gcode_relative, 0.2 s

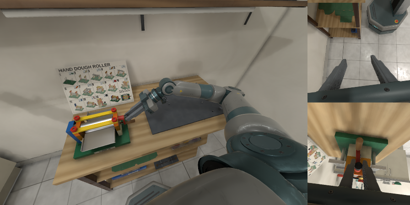R 492 -78 115, 14 81 -57, -98 18 0, 21. L 471 691 192, 0 -39 -92, -100 -1 1, 70. Base. Head -28 44. Camera 126 -37 551, 63 -34 -70, -47 -88 0

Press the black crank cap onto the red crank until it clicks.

T1 G91 G1 X0.4 Y1.2 Z0.1 A0.0 B0.0 C0.0 S0.4
